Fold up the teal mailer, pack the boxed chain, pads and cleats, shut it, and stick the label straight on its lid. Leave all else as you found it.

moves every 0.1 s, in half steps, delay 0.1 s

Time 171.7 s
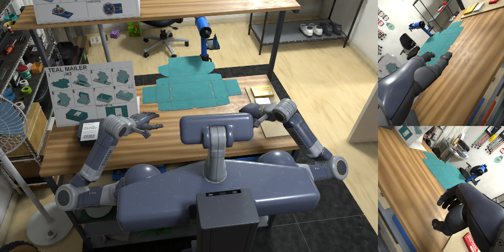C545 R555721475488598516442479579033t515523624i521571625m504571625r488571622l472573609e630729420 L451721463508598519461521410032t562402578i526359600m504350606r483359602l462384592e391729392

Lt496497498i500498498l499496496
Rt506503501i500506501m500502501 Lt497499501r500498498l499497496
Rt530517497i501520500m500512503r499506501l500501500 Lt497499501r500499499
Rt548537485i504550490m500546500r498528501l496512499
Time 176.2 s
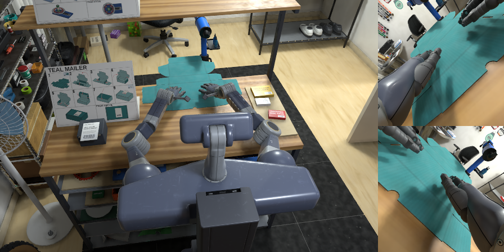C545 R524767563493598519464479591029t556604574i527643597m504653602r482645597l460623585e577728461 L476766557504598521486521403030t555396574i527356597m504347602r482355597l460377585e442727448

R501526496 L501526496
R500516497m500499501 L499518494m500500501
R499518494m500499502 L498518493499500502500m500501502
R504516483497498500500 L497516482499502502500
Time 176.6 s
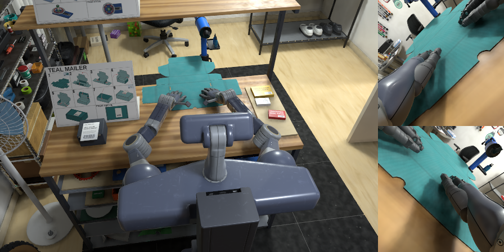C545 R524771563492598520464478591030t556604574i527644596m504655600r482645597l460623585e577730461 L477771557504598522486522403031t555396574i527356596m504345599r482355597l460377585e442728448

R509512466497494500500m500498503e536508491 L497514466497506500500m500504504e465510487
R516510446496490499500m501496505r501498502 L497510443496510502500m501504505r500502502
R520508428496488499500i500498503r501498503 L495508427494514501500i500502502m501505506
R522508422496486499500m501495506r501497503 L493510420494514501500i500503503m501506507r500503503
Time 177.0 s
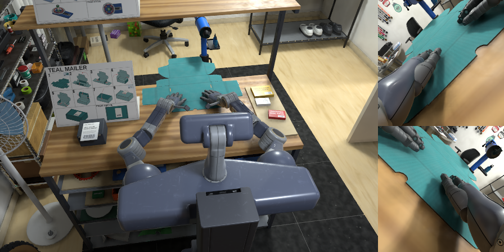C545 R526772555490597521460477589032t556604574i527645595m504657598r482646595l460623585e588736455 L477772549504597523480523405032t555396574i527355595m504343598r482354596l460377585e431734442

R522508422497486497500i500497503m501495506r501497504 L493510420494514501500i500502502r500503503
R522510425494486498500i500498502m500494507 L495510421494516501500i500502502r500503503e453518459
R522510425494486498500i500498502m500494507 L495512424494516501500i500502502m501506507r500503504e456514459
R522510425494486498500i500498503r500498502 L495512424494516501500i500502502m501507507
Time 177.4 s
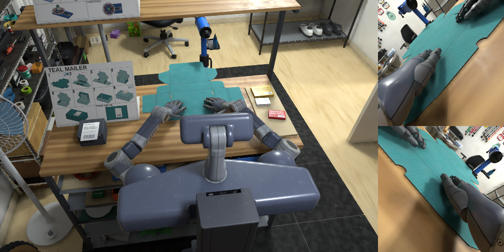C545 R531772539488597520451477584031t556604574i527644596m504656599r483646597l460623585e600742446 L476772533507597522470523408031t555396574i527356596m504345600r482355597l460377585e420740431

R521512424494486498500m501493507e542514462 L495512424493514502500i500502503
R521512424494486498500m501493508e540510460 L495512424493514502500i500503503m502507508
R521512427494484498500i500499501m501493508r500498502e536512459 L495512424493516502500i500502502
R521512427494484498500m501493508e531512458 L495512424493516502500r501502502
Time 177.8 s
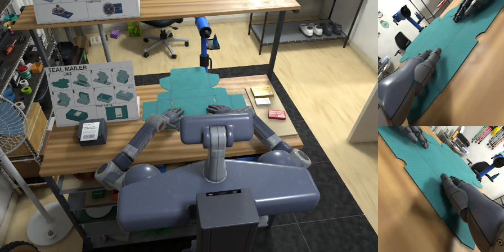C545 R534772526486597520444476579031t556604574i527644597m504655600r483645597l460623585e607746438 L475772520509597522461524411030t555396574i527357597m504345600r482355598l460377585e414744423

R521512427495486496500m501492508e530510457 L495512424493516502500i500502503m501507508
R519510426494486495500i500498502 L497512425493516502500
R519510426493486497500m501492509 L497512425493516502500i500502502m501508508
R521512427494484498500m502492509 L497514425493516502500e477502458
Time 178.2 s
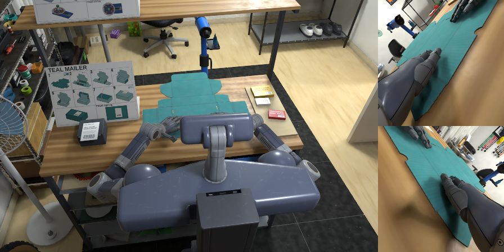C545 R539772509485597518435476572030t556604574i527643597m504654601r483645598l460623585e614751424 L474772502511597521450524417030t555396574i527357597m504346601r483356598l460377585e408749409

R520512428495484496500r500498502 L495512424493516502500m502508508e476496457
R514512426494484495500 L491512426492516504500
R508512424494484495500 L487512425493516505500i500502503r500501501
R502512424493484497500e516498461 L482514424495516503500m502508509
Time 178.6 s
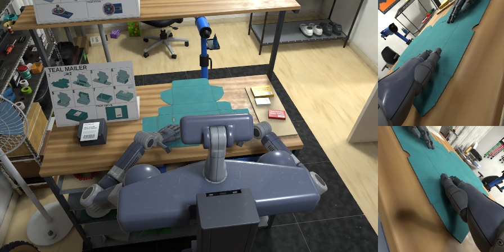C545 R542772496483597517429476566030t556604574i527643597m504654601r482644598l460623585e617754414 L473772489513597520443524422030t555396574i527357597m504346601r483356598l460377585e404750400

R499512425493484497500m503491509e516496464 L477514424493518502500i500502502
R498512426494484495500e513498465 L477512424492518504500
R498512426494484495500e511498465 L477512424493516505500i500502502m502509509
R497512425494484495500e511496465 L478512425493516505500
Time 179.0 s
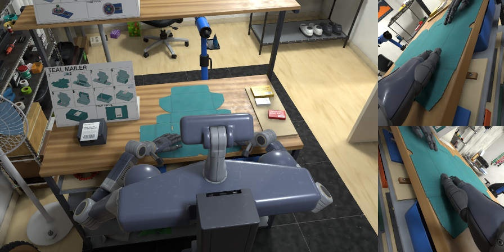C545 R542772481481597515423476558030t556604574i527643597m503654601r482644598l460623585e619756403 L469772474516597518434524429030t555396574i527357597m504346601r482356598l460377585e402751385

R498512426495484493500m504491509 L478512428493516505500
R499512438495486493500r501499502 L481512441493514505500
R498512455494488495500 L485512455493512505500m503509510
R500512474m504491509 L491512472i500501502r500500501
